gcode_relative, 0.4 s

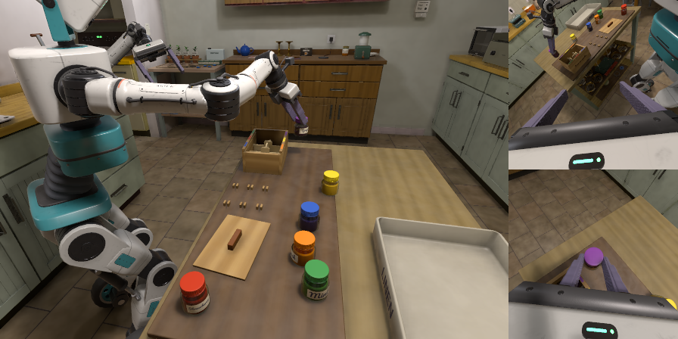R 696 -324 167, 57 -7 -82, -11 -99 0, 44. L 421 181 297, 9 -76 -65, -97 7 -22, 128. Base. Camera -61 -994 503, 55 69 -48, 77 -63 -2

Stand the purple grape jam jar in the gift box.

T1 G91 G1 X-50.3 Y49.7 Z23.0 A0.0 B0.0 C0.0 S37.3
